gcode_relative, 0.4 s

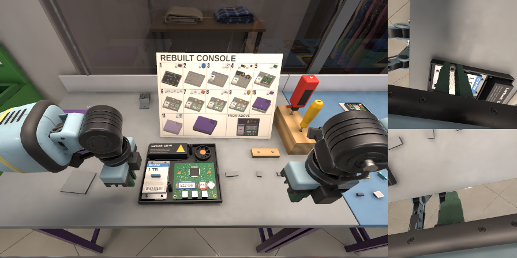R 323 -238 112, 0 0 -100, 2 -100 0, 0. L 387 176 67, 0 0 -100, 100 1 0, 10. Base. Head 0 47. Camera 162 0 522, 68 0 -74, 0 -100 0

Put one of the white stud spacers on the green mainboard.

T1 G91 G1 X0.0 Y0.0 Z0.0 A0.0 B0.0 C0.0 S1.8
T2 G91 G1 X37.4 Y-95.6 Z0.0 A0.0 B0.0 C0.0 S0.4
